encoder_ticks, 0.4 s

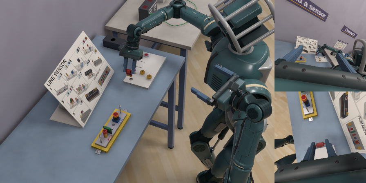R joints 80 62 -80 102 -84 69 -22, 498 -241 136, 21 38 -90, 87 -50 0, 33. L joints 49 62 41 128 -57 86 31, 238 267 531, 59 -80 -7, -78 -59 20, 110. Torso joints 440. Base. Camera 493 1111 1388, -1 -69 -72, -100 8 -6
2960,2759,1143,3213,1088,2828,1796,33,2609,2750,2513,3510,1403,3023,2399,110,440,0,0,2048

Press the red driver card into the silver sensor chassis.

3003,2579,1121,3141,1036,2831,1920,0,2607,2748,2515,3511,1402,3025,2399,110,441,0,0,2048
